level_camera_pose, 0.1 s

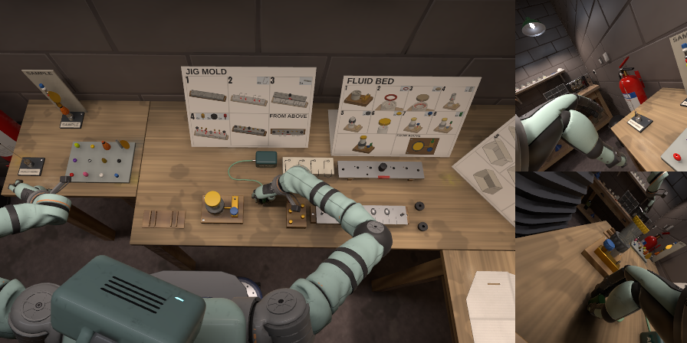R 16 1171 369, 0 100 -1, -100 0 3, 8, tips 13 27 104, 20 47 105, 6 49 105. L -655 1001 355, -26 87 42, 92 35 -15, 72, tips 13 3 105, 19 -82 106, 5 -82 105. Base. Camera 1187, 0 93 38, 100 0 0
R504793342500600499400500503008t500500500i500500500m500500500 L336750339474587542592535485072t500500500i500500500m500500500 B500500500

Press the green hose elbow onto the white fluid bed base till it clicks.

R504789342500600499400500503000t501511497i499494498m499494498
